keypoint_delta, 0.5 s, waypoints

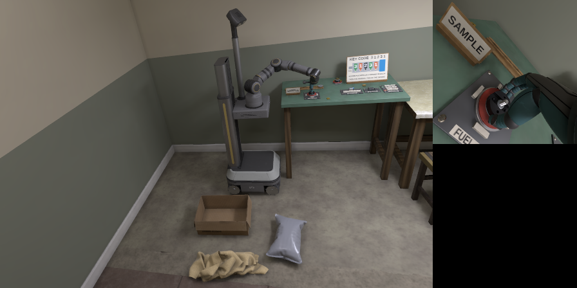R 633 914 2102, 0 100 0, 22 0 98, 42, tips 13 12 104, 20 67 105, 5 67 105. Base. Camera 948, -8 52 85, 99 16 0

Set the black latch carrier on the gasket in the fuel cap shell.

R500501500498499493501499506t500496500i500504500m500504500 B500500500
